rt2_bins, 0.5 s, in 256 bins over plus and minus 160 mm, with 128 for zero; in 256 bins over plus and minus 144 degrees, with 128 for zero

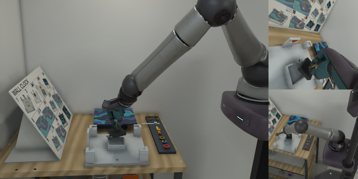R 551 -115 927, -16 -14 -98, 58 -81 3, 0, tips 15 38 124, 17 55 126, 7 45 63, -10 42 56, -22 42 50. Base. Camera 599 790 1352, -12 -95 -28, -99 11 4

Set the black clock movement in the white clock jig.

0 129 139 124 128 128 119 255 128 128 128 128 128 128 128 128 128 128 128 128 128 128 128 128 128 128
